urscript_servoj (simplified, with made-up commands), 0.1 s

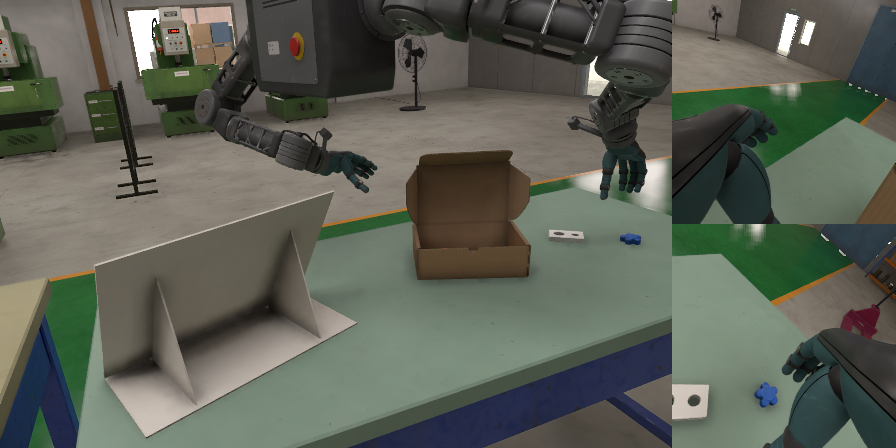R joints 64 55 -91 91 46 -42 51, 592 -286 150, -5 1 -100, 100 9 -4, 84, tips 15 -3 124, 21 96 125, 4 97 125, -13 97 122. L joints -32 45 -72 133 -83 -80 153, 165 94 186, 61 -48 -63, -68 -73 -9, 96, tips 15 25 115, 21 -119 116, 4 -119 117, -13 -120 114. Torso joints 507. Base. Camera -525 -903 521, 47 81 -35, 85 -52 -7
right: servoj([1.1117, 0.9587, -1.5824, 1.5935, 0.8014, -0.7336, 0.8948])
right: rq_move(32)
right: set_thumb([0.015, -0.003, 0.124])
right: set_index([0.021, 0.096, 0.125])
right: set_middle([0.004, 0.097, 0.125])
right: set_ring([-0.013, 0.097, 0.122])
left: servoj([-0.5670, 0.7936, -1.2502, 2.3218, -1.4488, -1.3944, 2.6757])
left: rq_move(0)
left: set_thumb([0.015, 0.025, 0.115])
left: set_index([0.021, -0.119, 0.116])
left: set_middle([0.004, -0.119, 0.117])
left: set_ring([-0.013, -0.120, 0.114])
set_torso([0.507])
set_base([0.000, 0.000, 0.0000])

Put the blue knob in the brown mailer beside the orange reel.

right: servoj([1.1100, 0.7904, -1.6047, 1.2868, 0.8668, -0.6078, 0.7867])
right: rq_move(31)
right: set_ring([-0.013, 0.098, 0.121])
left: servoj([-0.5684, 0.7962, -1.2508, 2.3273, -1.4490, -1.3950, 2.6727])
set_torso([0.505])
set_base([0.000, 0.000, 0.0001])
